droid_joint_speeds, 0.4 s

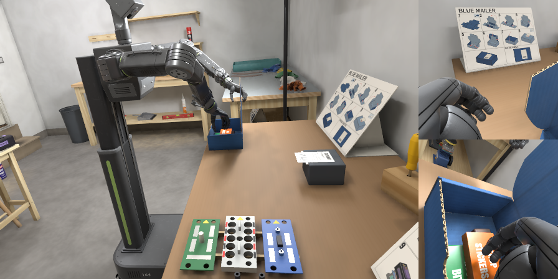R joints 95 24 -129 114 36 -38 78, 440 -10 928, -3 -4 -100, 72 69 -5, 39, tips 13 13 105, 18 65 105, 3 65 105, -10 66 102, -23 68 92. L joints 102 64 -133 103 -35 3 173, 537 219 1004, 1 -66 -75, -100 3 -5, 45, tips 12 -11 105, 18 -68 105, 4 -68 105, -11 -69 102, -23 -70 92. Torso joints 813. Base. Camera 552 -1204 1360, -13 92 -38, 99 10 -10

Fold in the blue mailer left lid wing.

[-0.12, 0.00, 0.00, -0.10, -0.02, 0.08, -0.12, 0.50, 0.000, 0.000, 0.000, 0.000, 0.000, 0.000, 0.000, 0.003, 0.000, 0.000, 0.000, 0.000, 0.000, 0.000, 0.000, -0.53, -0.17, 0.51, -0.22, 0.36, -0.18, -0.01, 0.45, 0.000, 0.000, 0.000, 0.000, 0.000, 0.000, 0.000, 0.000, 0.000, 0.000, 0.000, 0.000, 0.000, 0.000, 0.000, -0.005, 0.000, 0.000, 0.000]
